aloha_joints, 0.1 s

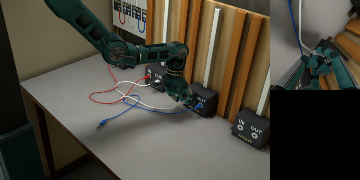R joints 20 31 55 -10 -98 -17, 547 -187 881, 42 -11 -90, 90 0 43, 22, tips 0 30 107, 12 7 153, -13 8 154. Torso joints 814. Base. Camera -311 -823 1638, 56 61 -56, 74 -67 1
[0.355, 0.536, 0.962, -0.173, -1.712, -0.299, 0.15, 0.000, 0.030, 0.107, 0.012, 0.007, 0.153, -0.013, 0.008, 0.154, 0.814, 0.000, 0.000, 0.000]

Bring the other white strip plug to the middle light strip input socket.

[0.353, 0.546, 0.943, -0.172, -1.698, -0.297, 0.05, 0.000, 0.029, 0.106, 0.008, 0.004, 0.150, -0.009, 0.005, 0.151, 0.814, 0.000, 0.000, 0.000]
